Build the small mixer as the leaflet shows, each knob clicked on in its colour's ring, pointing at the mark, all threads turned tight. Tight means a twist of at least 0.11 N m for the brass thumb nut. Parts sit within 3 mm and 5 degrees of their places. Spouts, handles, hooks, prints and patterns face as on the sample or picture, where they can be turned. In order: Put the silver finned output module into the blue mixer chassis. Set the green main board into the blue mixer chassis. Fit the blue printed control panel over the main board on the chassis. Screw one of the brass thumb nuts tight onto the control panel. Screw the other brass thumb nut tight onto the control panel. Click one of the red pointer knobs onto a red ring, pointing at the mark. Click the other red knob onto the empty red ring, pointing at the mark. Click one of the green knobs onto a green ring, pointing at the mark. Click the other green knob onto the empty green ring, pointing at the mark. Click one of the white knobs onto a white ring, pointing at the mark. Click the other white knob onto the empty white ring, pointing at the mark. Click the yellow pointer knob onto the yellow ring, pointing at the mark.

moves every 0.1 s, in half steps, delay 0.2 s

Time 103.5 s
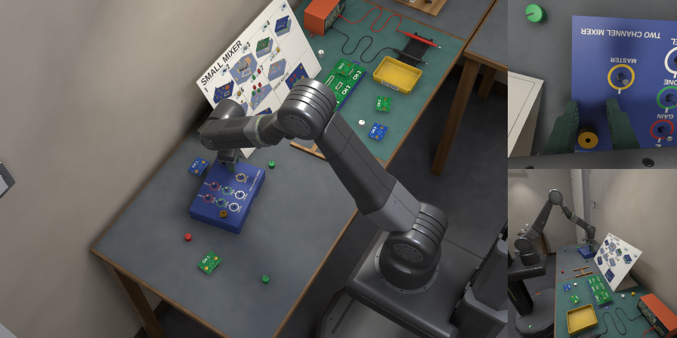C557 R466897510499600500485500401029e516774465

R502498499501384502500
R502498499501384502500
R499498498501382502500
R496498498501382502500
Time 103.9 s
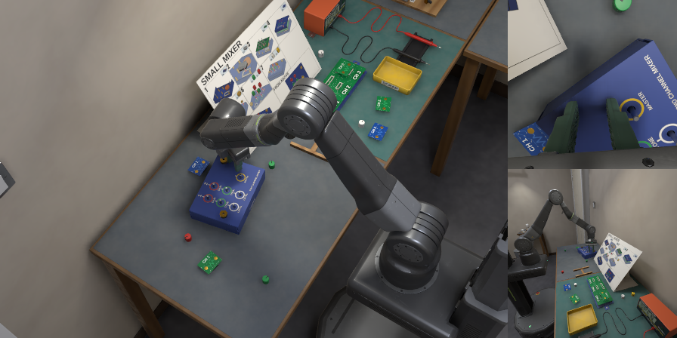C557 R467897511499600499567500426028e516775465

R499498498501384502500
R499498498501384502500
R497498500501384502500
R500498497501384502500
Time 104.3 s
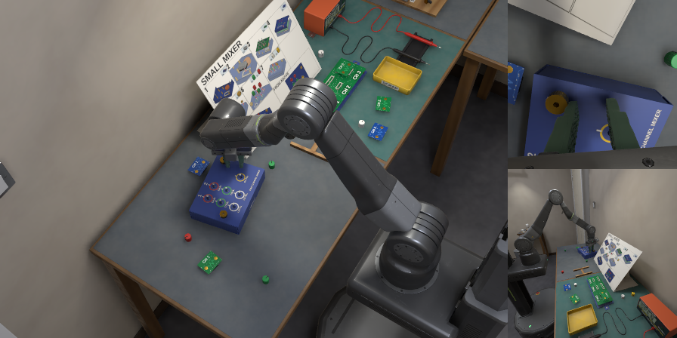C557 R466897511499600500600501504028e516775465

R502498499501410502484
R502498499500456500500
hold
hold
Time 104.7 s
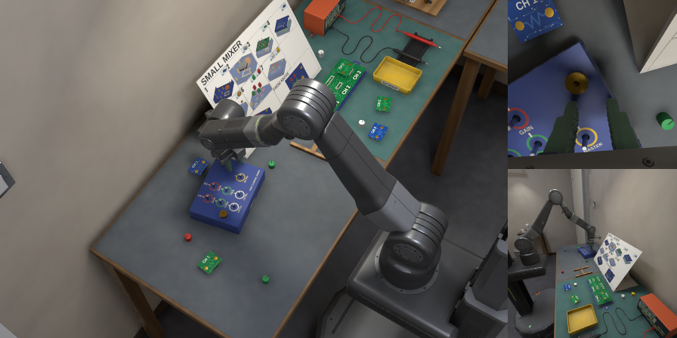C557 R466897510499600500571501570029e516774465

hold
hold
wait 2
R503498500500548500500
R502500499500598500500
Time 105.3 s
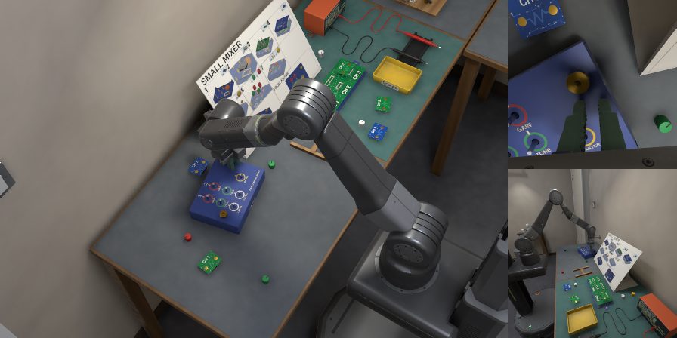C557 R466897510499600500570501571013e516775465

R502500499500616500500
R502498499500616500500
R502498499500616500500
R502498499500616500500
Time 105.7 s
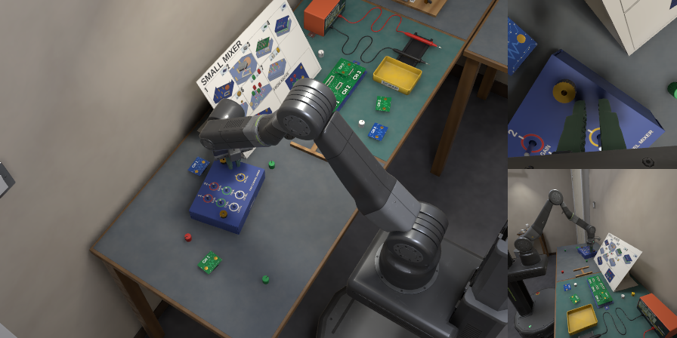C557 R466897510499600500598501520013e516775465

R502500499500616500500
R502500499497616500500
R502498499497616500500
R501498502500616500500
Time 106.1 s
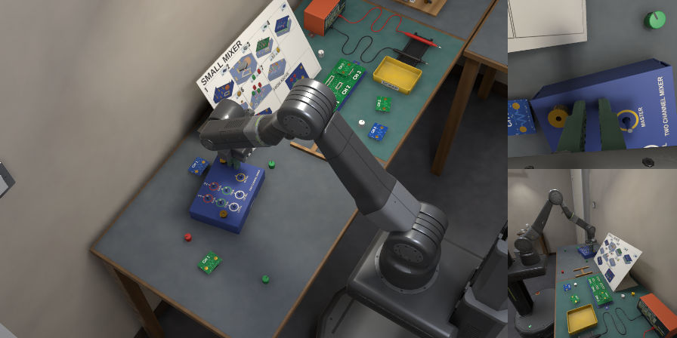C557 R466897510499600500578501438013e516774465

R500498500500616500500
R502498499499616498500
R502498499499616498500
R502500499500616500500
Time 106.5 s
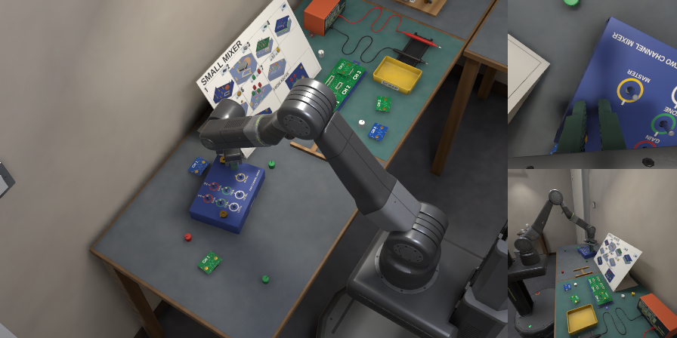C557 R466897510499600500502500400013e516775465

R502500499500616500500
R502498499500616500500
R502498499500616500500
R503498500498616501500
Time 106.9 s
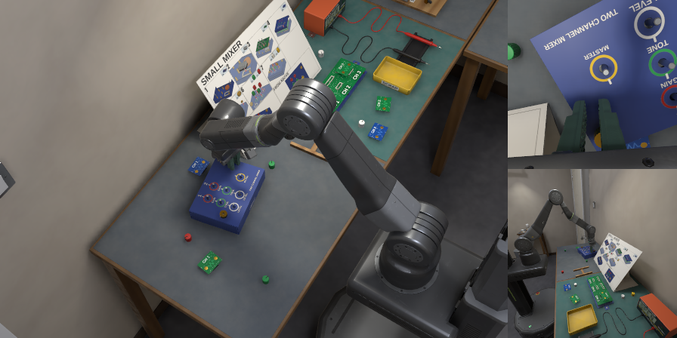C557 R466897510499600500424499435013e516775465

R503500500498616501500
R502500499499616498500
R502498499499616498500
R500498500500616500500
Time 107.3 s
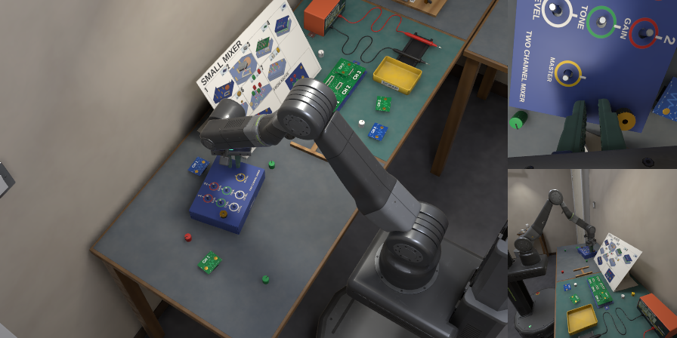C557 R466897511498600500402499517013e516774465

R502498499500616500500
R502500499500616500500
R502498499500616500500
R502498499500608500500
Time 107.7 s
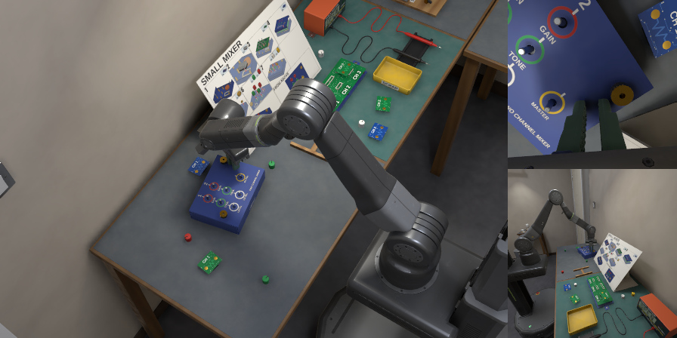C557 R466897510499600500451500587013e516775465

R502498499500566500500
R502500499500522500500
R502500499500504500500
hold
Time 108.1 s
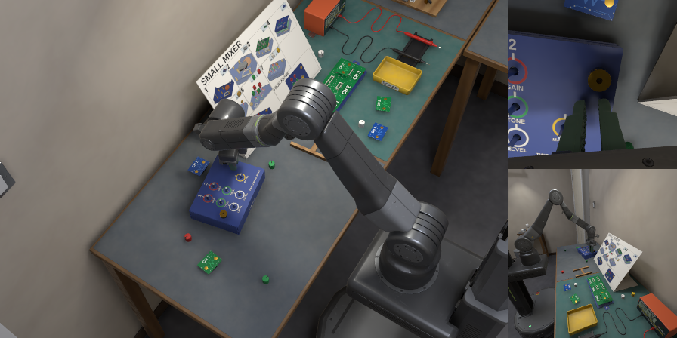C557 R466897510499600500521500598013e516775465

hold
R501498502500500500516
hold
R502498499
hold
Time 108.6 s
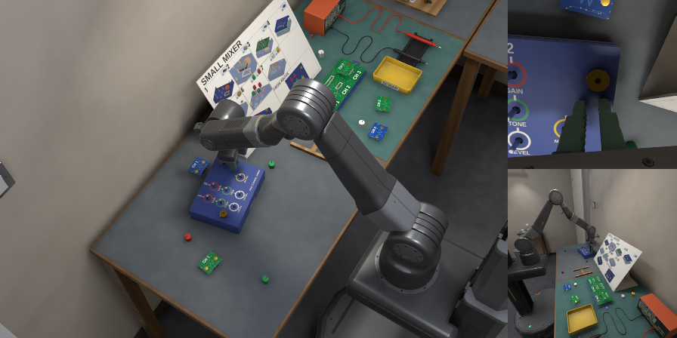C557 R466897510499600500523500597013e516775465

hold
hold
R502498499500490500500
R502498499500450500500
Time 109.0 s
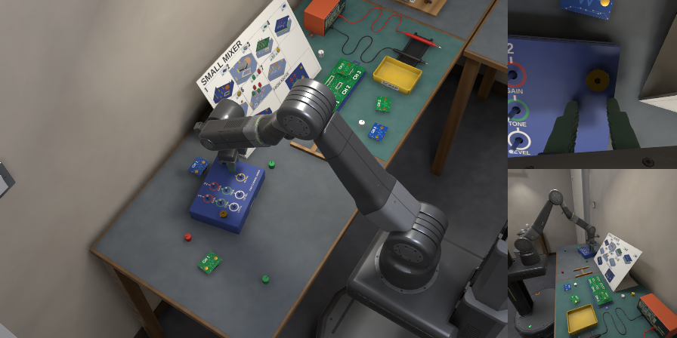C557 R466897510499600500523500597029e516775465

R501498502501408502500
R501500502501388502500
R502500499500384500500
R502498499500384500500
